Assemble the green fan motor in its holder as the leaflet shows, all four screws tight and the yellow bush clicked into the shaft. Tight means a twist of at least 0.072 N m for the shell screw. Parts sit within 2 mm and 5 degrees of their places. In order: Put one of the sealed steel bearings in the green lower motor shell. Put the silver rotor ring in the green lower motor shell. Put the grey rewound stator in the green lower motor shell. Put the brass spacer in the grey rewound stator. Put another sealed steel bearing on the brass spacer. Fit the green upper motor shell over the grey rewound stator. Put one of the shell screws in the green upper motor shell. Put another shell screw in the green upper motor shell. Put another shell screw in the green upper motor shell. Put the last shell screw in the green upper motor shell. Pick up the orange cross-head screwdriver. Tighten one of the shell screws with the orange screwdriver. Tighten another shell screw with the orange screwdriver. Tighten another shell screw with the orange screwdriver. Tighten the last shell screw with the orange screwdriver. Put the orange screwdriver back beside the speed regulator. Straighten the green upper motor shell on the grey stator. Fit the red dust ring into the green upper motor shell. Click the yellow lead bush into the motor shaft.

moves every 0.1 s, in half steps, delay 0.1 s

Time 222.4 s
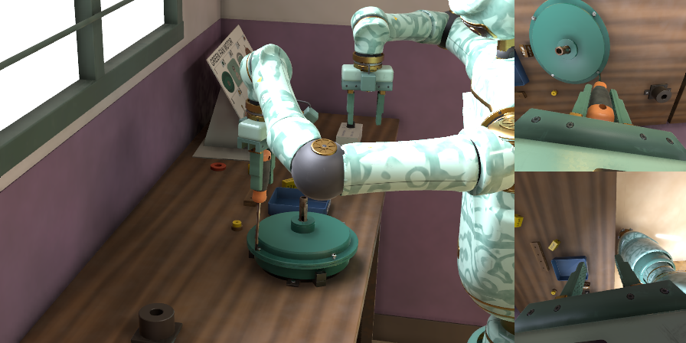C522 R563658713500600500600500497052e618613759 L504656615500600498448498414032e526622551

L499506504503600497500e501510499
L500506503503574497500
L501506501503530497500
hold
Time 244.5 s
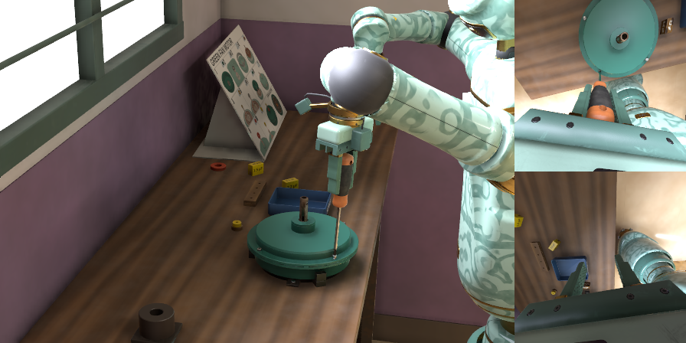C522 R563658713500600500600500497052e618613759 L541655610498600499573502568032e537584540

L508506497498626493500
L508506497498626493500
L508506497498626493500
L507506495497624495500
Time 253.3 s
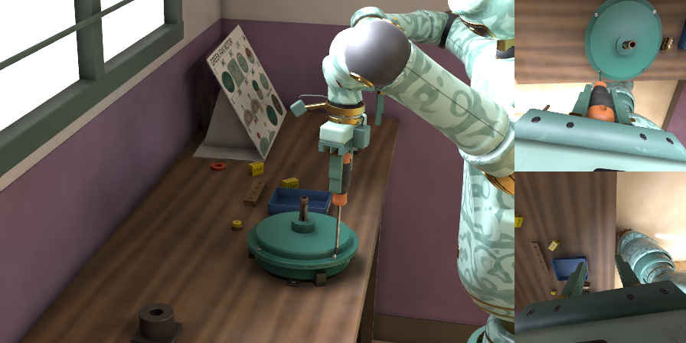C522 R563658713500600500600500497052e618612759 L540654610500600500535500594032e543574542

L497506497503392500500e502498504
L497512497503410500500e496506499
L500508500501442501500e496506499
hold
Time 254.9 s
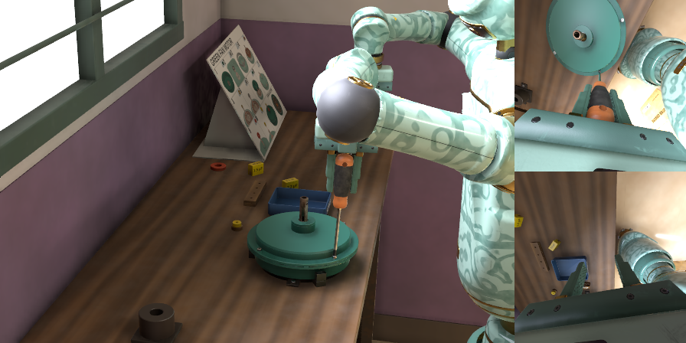C522 R563658713500600500600500497052e618613759 L541655609498600500599502486032e533594538

L505506494497628495500
L504506493497626495500
L502506494497626495500
L501506493497626495500
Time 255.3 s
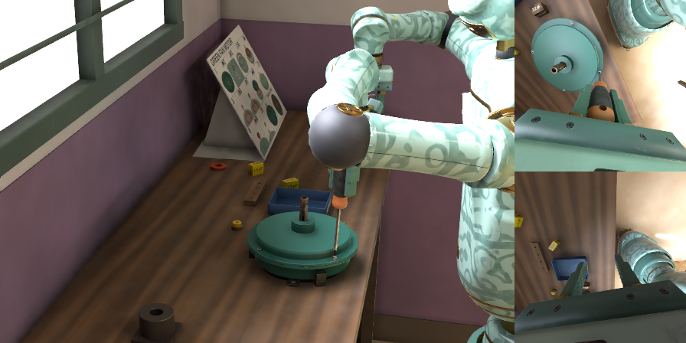C522 R563658713500600500600500497052e618613759 L541655608498600500550501413032e531603537

L500506494496626496500
L498506496497624497500
L497506497497626497500e494558510
L496506499497626497500
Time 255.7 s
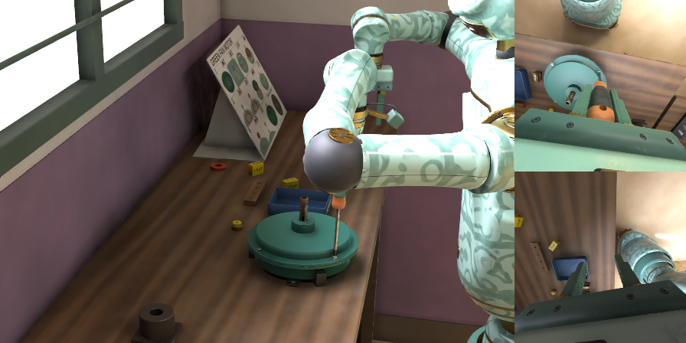C522 R563658713500600500600500497052e618613759 L541655608499600500464500407032e529613538

L497506500499626499500e498540509
L496506502499618499500e499520504
L499506501500576500500
L499506501501530499500
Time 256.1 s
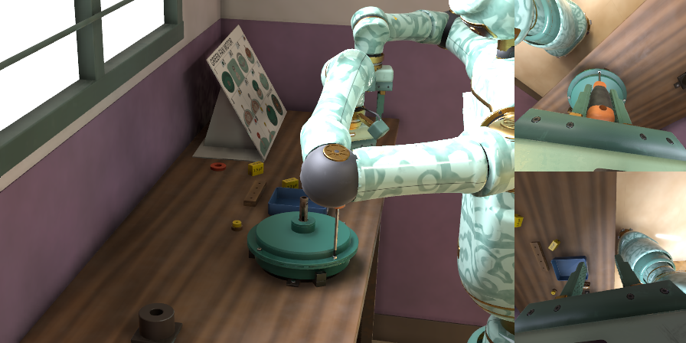C522 R563658713500600500600500497052e618612759 L540655607500600499406499465032e528619540

hold
hold
L503498500501452501500
L504492498503402500500
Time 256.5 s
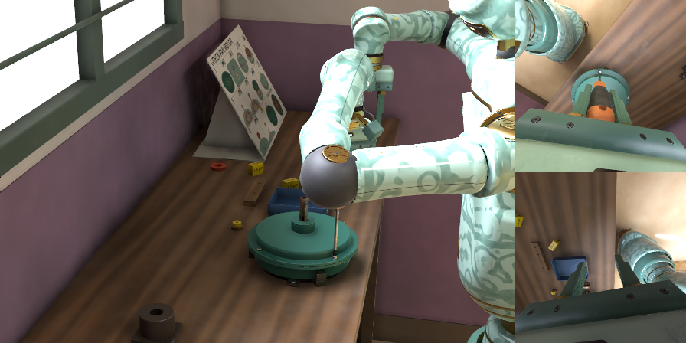C522 R563658713500600500600500497052e618613759 L540655608500600499405500467032e528620540

L505490497503378500500
L507492498501378501500
L506496500501378501500
L504498501501376501500e510454495
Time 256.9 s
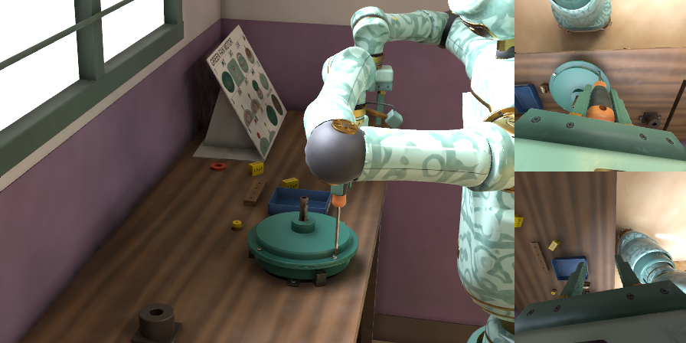C522 R563658713500600500600500497052e618613759 L541654608500600499464500407032e530609537

L504498501501376501500
L506498502501380501500
L504498504503378503500
L502498504503378503500
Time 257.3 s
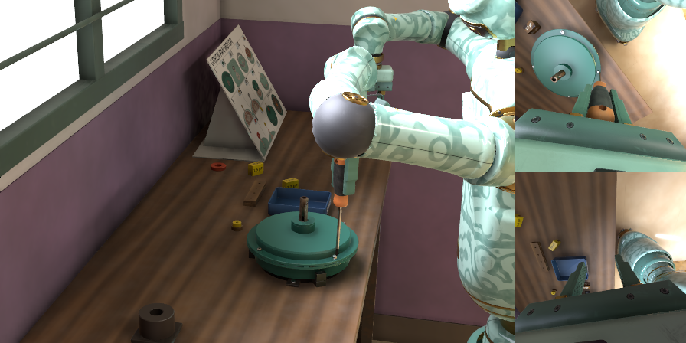C522 R563658713500600500600500497052e618612759 L542654608500600500551500414032e532599537

L502498504503378500500
L500498506503378500500
L499498504501380501500
L497498503501378501500
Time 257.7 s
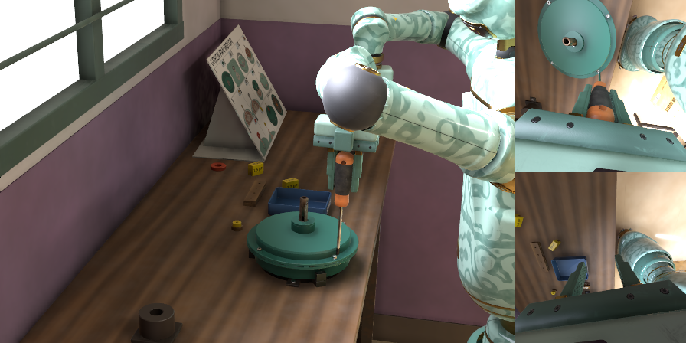C522 R563658713500600500600500497052e618612759 L542654609500600500599500486032e535589538

L496498502503378500500
L496498502504378501500
L494498500501378501500
L496498499501376501500
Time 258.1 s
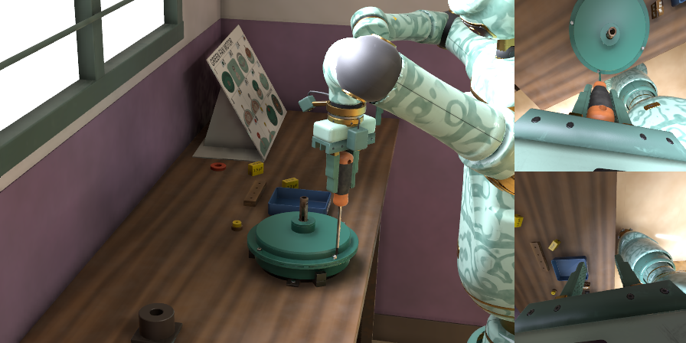C522 R563658713500600500600500497052e618612759 L541654610500600500573500568032e540579540

L496498499501376501500e523462513
L496500496503380503500e510486504
L496506496501394501500e501498501
L497512497503410500500e496506499
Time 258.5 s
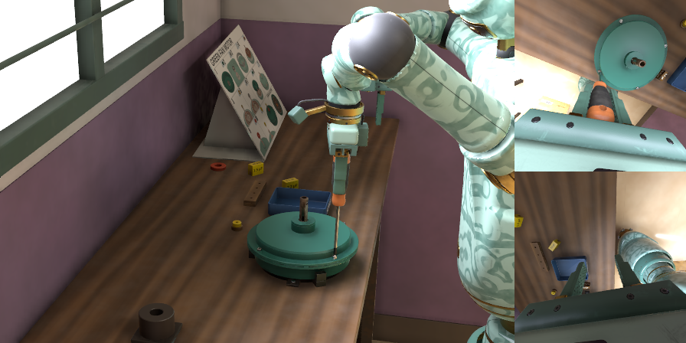C522 R563658713500600500600500497052e618612759 L540654610500600500493500600032e544572543

L500508500501440501500e496506499
L500508500501476501500
L501506501503530500500
L503506503501578499500
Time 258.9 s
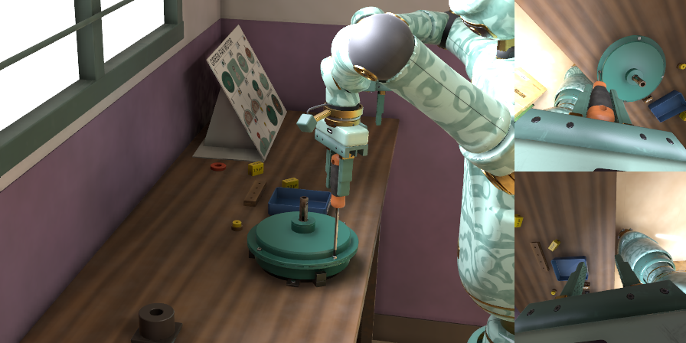C522 R563658713500600500600500497052e618613759 L539655609500600499461501592032e544572543

L504506504501608499500
L506506505500620497500
L507506504500624497500
L509506502501624496500
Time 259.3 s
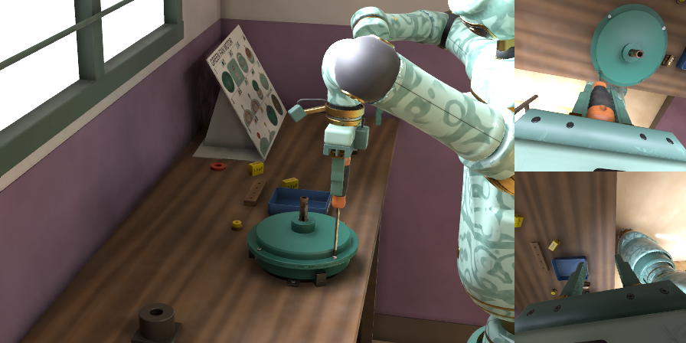C522 R563658713500600500600500497052e618613759 L540655610499600499537502593032e539579541

L508506500501624496500
L508506500500626494500
L510506498500626494500
L508506497500626494500
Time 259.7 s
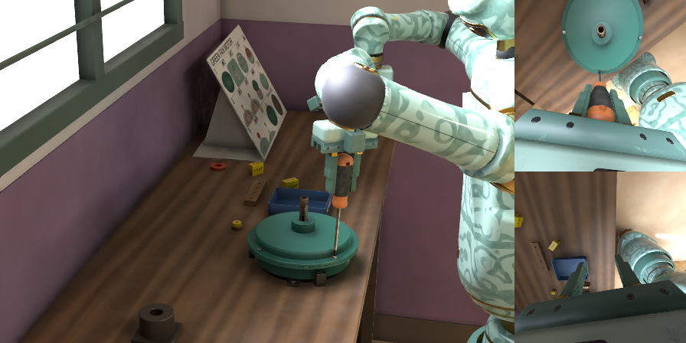C522 R563658713500600500600500497052e618613759 L541655610498600499596502529032e535589539

L507506495500626494500
L507506495497624495500
L505506494497624495500
L505506494497626495500
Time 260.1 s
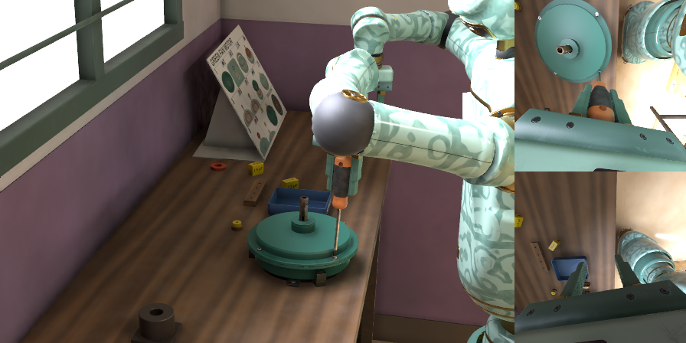C522 R563658713500600500600500497052e618613759 L541655609498600500583501444032e532598538

L502506494497626495500
L501506493497628495500
L500506494496626496500
L498506496497624497500
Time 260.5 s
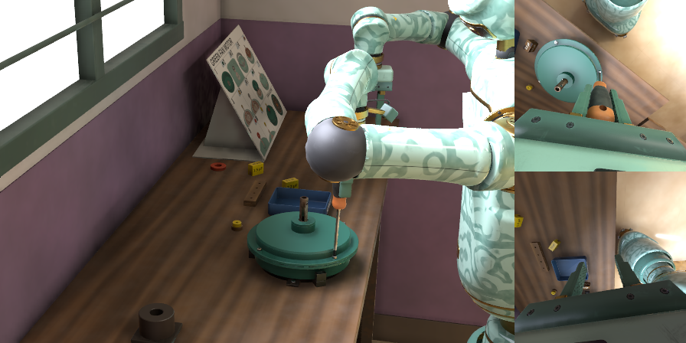C522 R563658713500600500600500497052e618613759 L541655608499600500507500400032e530608537

L497506497497626497500e494558510
L496506499497626497500
L497506500499628499500e498540509
L496506502499618499500e499522501
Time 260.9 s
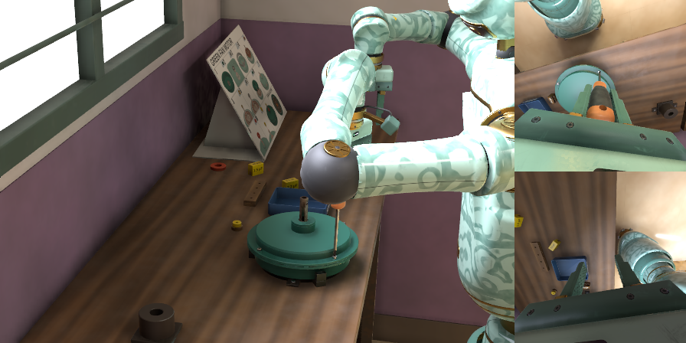C522 R563658713500600500600500497052e618612759 L540655607500600499427499432032e529618539

L497506500500576500500
L499506501501532499500
hold
hold
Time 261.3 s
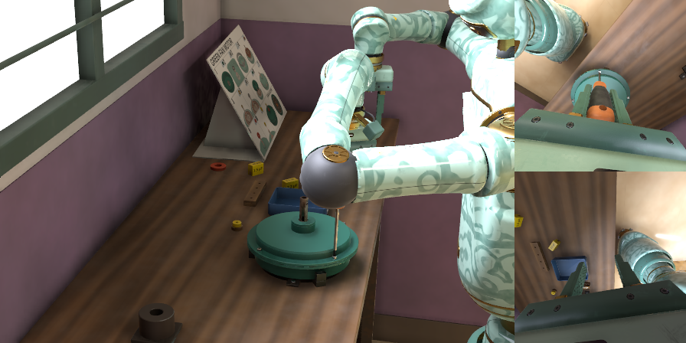C522 R563658713500600500600500497052e618612759 L540655608500600499404500470032e528620540

L501498499503452500500
L504492498503402500500
L505490497503380500500
L507492498501378501500
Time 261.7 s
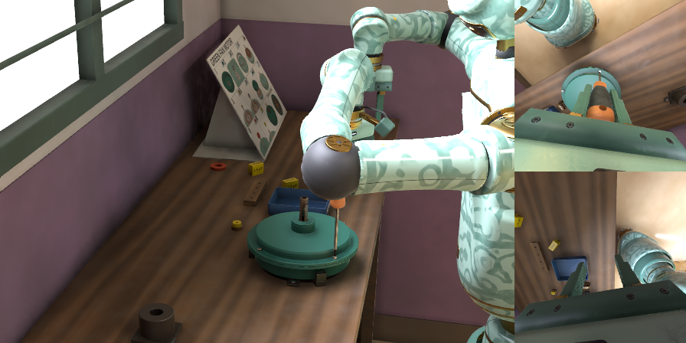C522 R563658713500600500600500497052e618612759 L540654607501600500427500432032e529616538

L506496500501378501500
L504498501501378501500
L504498501501376501500
L506498502501378501500e510458501
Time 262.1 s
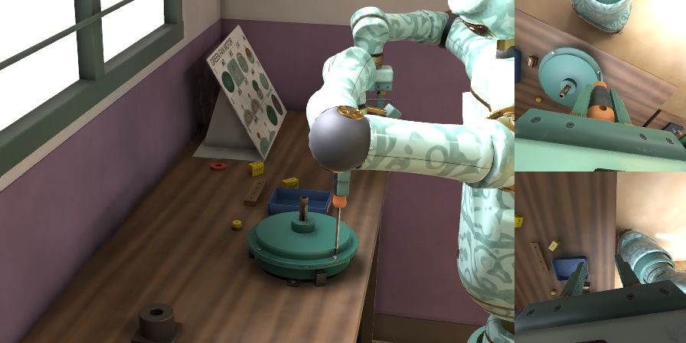C522 R563658713500600500600500497052e618612759 L541654608500600500508500400032e531604537

L504498504501378501500
L503498505501378501500
L500498506503378500500
L499498504504378501500
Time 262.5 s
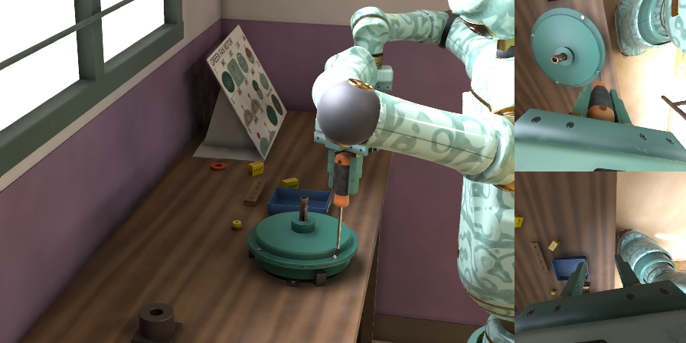C522 R563658713500600500600500497052e618612759 L542654609500600500583500445032e534594537

L499498504503378503500
L497498503501378501500
L497498503503378500500
L496498502503376500500
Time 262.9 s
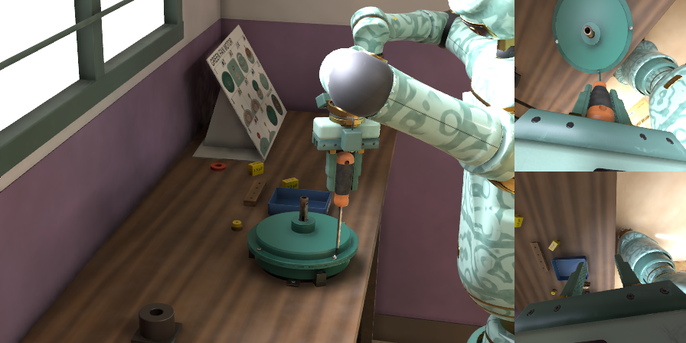C522 R563658713500600500600500497052e618612759 L541654610500600500595500530032e537584539

L494498500501378501500
L494498500501378501500
L494498498501378501500
L496500496503380503500e513482503
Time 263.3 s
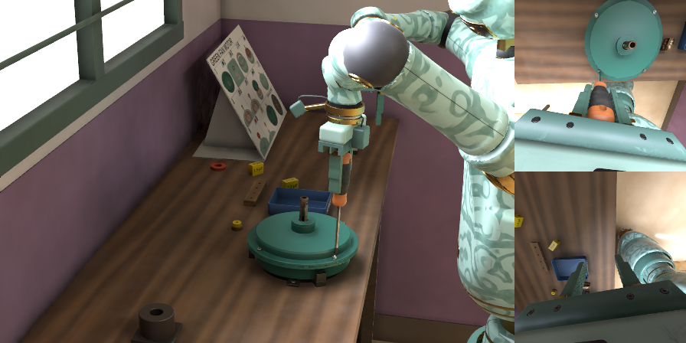C522 R563658713500600500600500497052e618612759 L540654610500600500536500593032e542574542

L497506497503390503500e501498499
L498512496503410500500e494508498
L498512496503442500500e496508496
Le493510499
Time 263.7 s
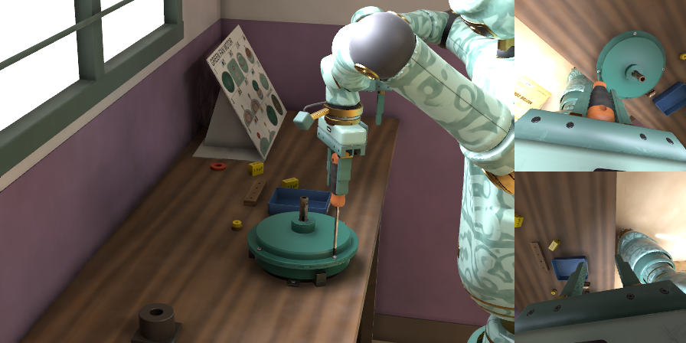C522 R563658713500600500600500497052e618612759 L539654610500600500464500593032e544571543

L500512500499530499500
L503512503499578499500
L504512504499608499500
L506512502499620499500
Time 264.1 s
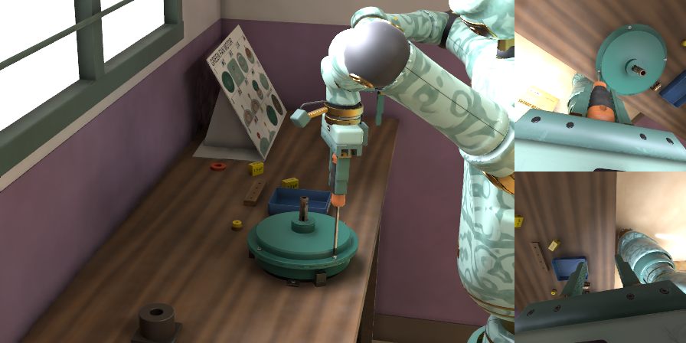C522 R563658713500600500600500497052e618612759 L540654610499600500493500600032e542574542

L507512501500624497500
L507512501500626497500
L508512500500626497500
L507512498498626496500
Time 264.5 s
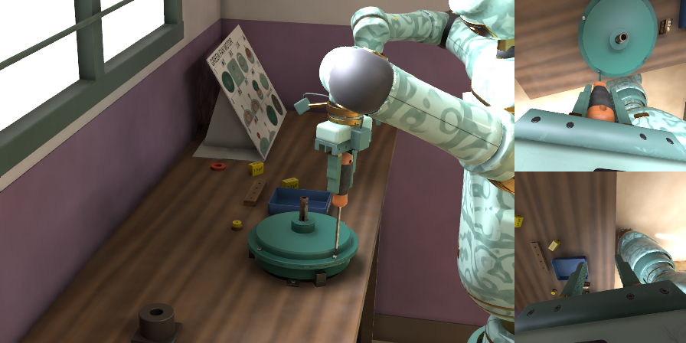C522 R563658713500600500600500497052e618612759 L541654610499600499574501568032e537584540

L505512497498624496500
L507512495498626496500
L505512494498628496500
L504512496498626496500
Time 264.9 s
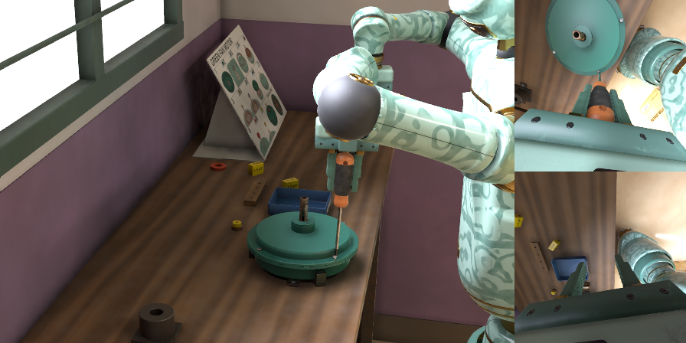C522 R563658713500600500600500497052e618612759 L542654609498600499599501485032e534593539

L502512494498626496500
L502512494498624496500
L500512494498626496500
L500512494498626496500
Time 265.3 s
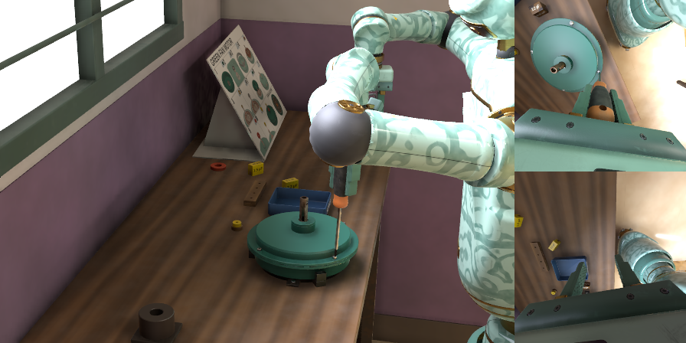C522 R563658713500600500600500497052e618612759 L542654608499600499550500414032e531602538

L498512496498628496500
L497512497498628496500e492566503
L496512499498626496500e493566507
L494512500500626497500e495564509
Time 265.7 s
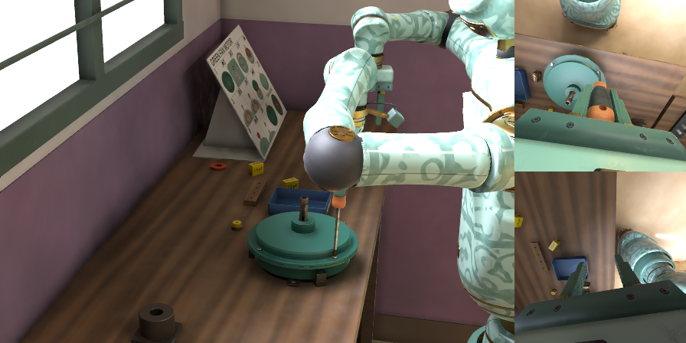C522 R563658713500600500600500497052e618612759 L541654607499600499463499407032e529612538

L496512502500624497500e498546506
L496512502500616497500e500524500
L497512503501576499500
L499512501501530499500
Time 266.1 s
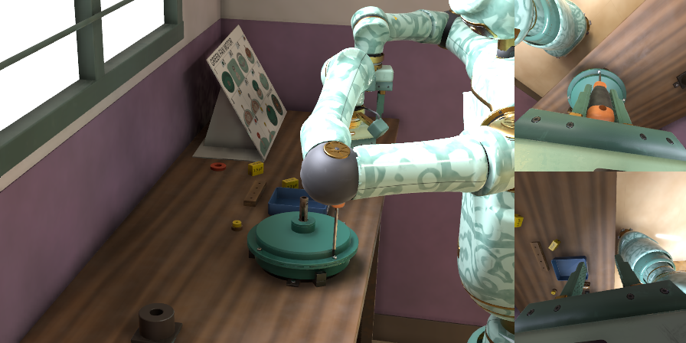C522 R563658713500600500600500497052e618612759 L540655607499600499406499465032e529618540

hold
hold
L504504498503452500500
L505498497503402500500
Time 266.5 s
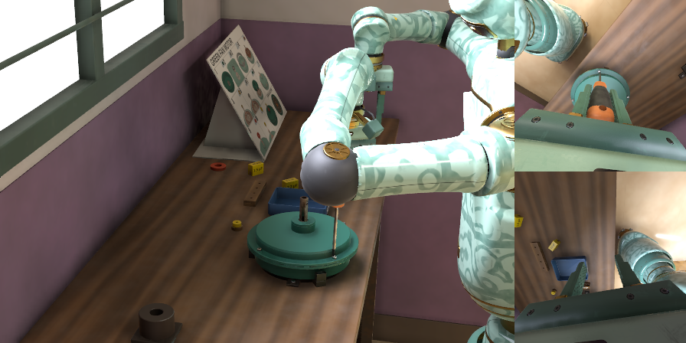C522 R563658713500600500600500497052e618612759 L540655608499600499406499467032e528619540

L505496497503380500500
L507494498503378500500e508454491
L507496501501380501500
L504498501501378501500
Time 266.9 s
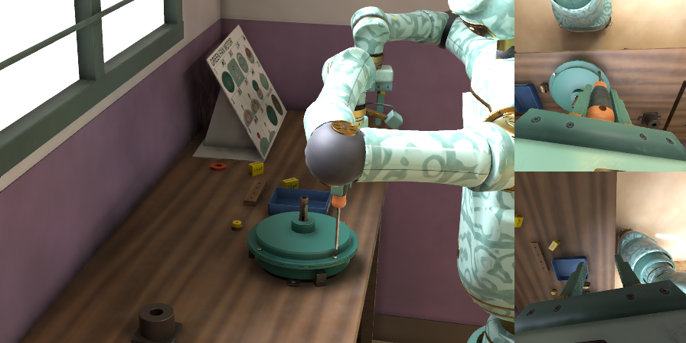C522 R563658713500600500600500497052e618612759 L541654607500600500465500406032e530610537

L503498503501378501500
L506498502504378501500
L504498504503378503500
L502498504503378500500
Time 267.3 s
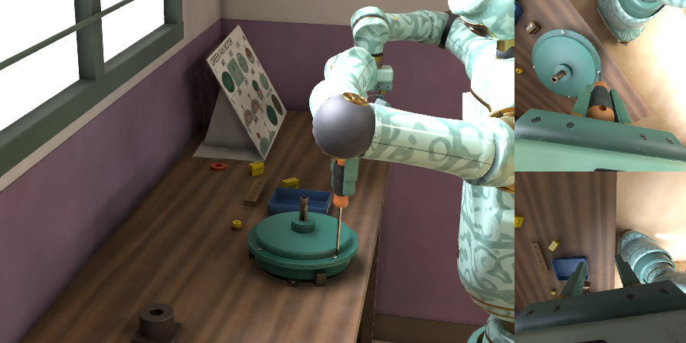C522 R563658713500600500600500497052e618613759 L542654608500600500551500414032e532599537

L500498506503378500500
L500498506503378500500
L499498504501378501500
L497498503501378501500
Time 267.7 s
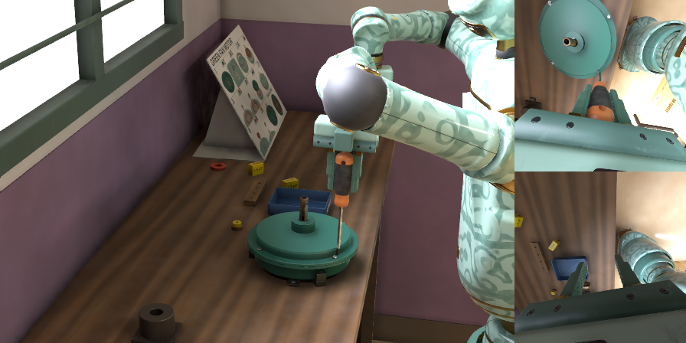C522 R563658713500600500600500497052e618613759 L542654610500600500599500486032e535589538

L496498502503378500500
L496498502503378500500
L494498500501378501500
L496498499501378501500
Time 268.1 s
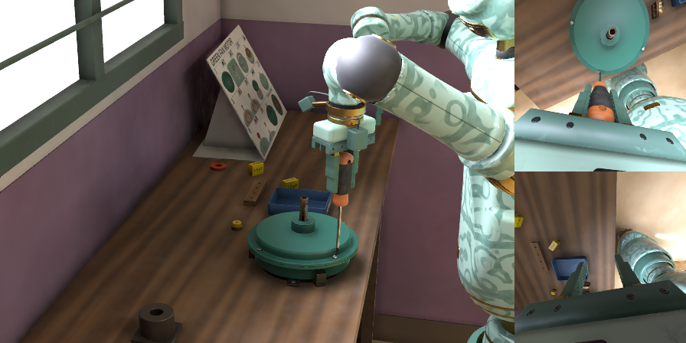C522 R563658713500600500600500497052e618613759 L541654610500600500573500569032e540579541

L496500499503378503500e523462513
L496502496503380503500e510486504
L496506496503392500500e501498501
L497510495503410500500e494510498
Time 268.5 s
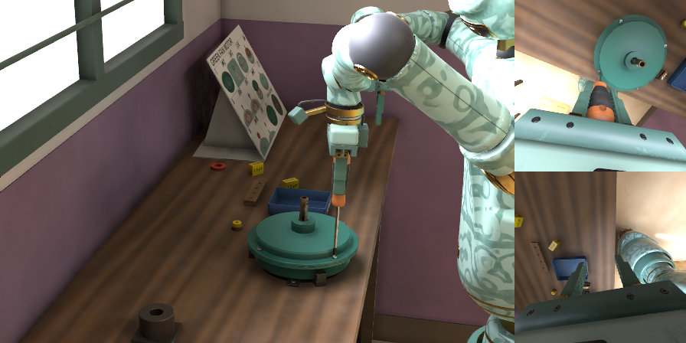C522 R563658713500600500600500497052e618612759 L540655610500600500493500600032e544572543

L500510497501442501500e494508500
hold
L500512500499528499500
L501512501499572499500
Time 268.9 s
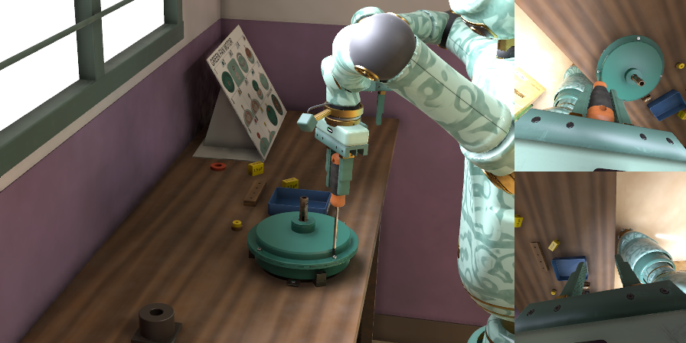C522 R563658713500600500600500497052e618612759 L539655610499600500461500592032e544572543

L504512501499604499500
L506512502499618499500
L506512502499626499500
L507512501498624496500
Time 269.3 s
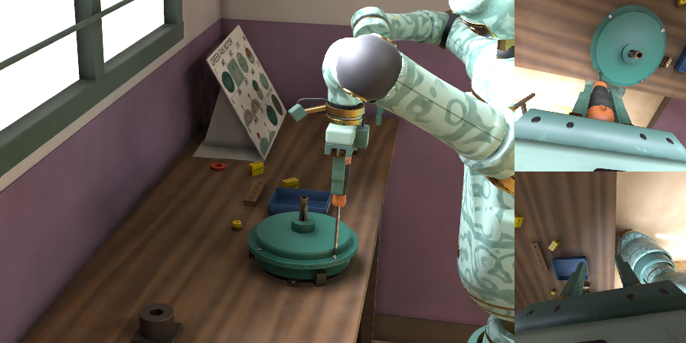C522 R563658713500600500600500497052e618612759 L540655610499600500533501594032e540579541

L506512500498626496500
L507512498500626497500
L508512497500628497500
L507512495500624497500
